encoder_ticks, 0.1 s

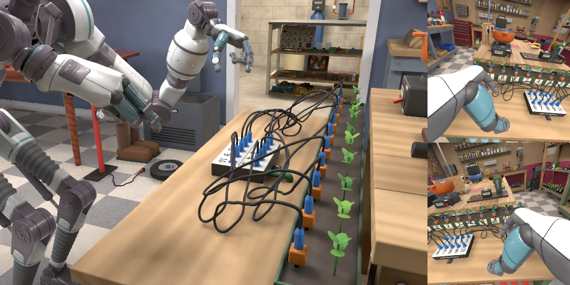R joints 61 65 -9 124 68 -65 67, 702 -296 196, 17 62 -76, 97 -25 1, 50, tips 21 9 154, 21 106 155, 9 55 93. L joints 62 30 11 126 51 -99 51, 696 286 195, 18 -61 -77, -96 -27 -1, 50, tips 21 -10 153, 22 -106 155, 9 -54 92. Torso joints 283. Base. Camera 1084 -857 409, -35 86 -37, 93 37 0
2739,2784,1949,3458,2824,1304,2810,50,21,9,154,21,106,155,9,55,93,2754,2384,2179,3482,2632,920,2626,50,21,-10,153,22,-106,155,9,-54,92,283,0,0,2048

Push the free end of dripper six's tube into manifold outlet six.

done
